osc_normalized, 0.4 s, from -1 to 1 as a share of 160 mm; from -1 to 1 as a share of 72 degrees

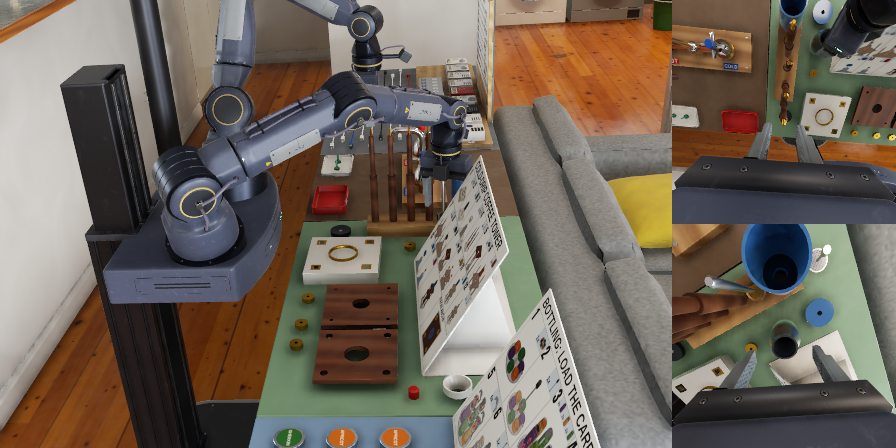R 554 153 124, 0 0 -100, 92 -39 0, 80. L 382 253 304, -1 0 -100, 0 -100 0, 34. Base. Camera 474 -1479 933, -10 88 -46, 99 7 -7

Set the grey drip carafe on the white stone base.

[0.006, 0.000, -0.012, 0.000, 0.000, 0.000, -0.45, 0.000, 0.000, 0.000, 0.000, 0.000, 0.000, 0.38, 0.000, 0.000, 0.000]
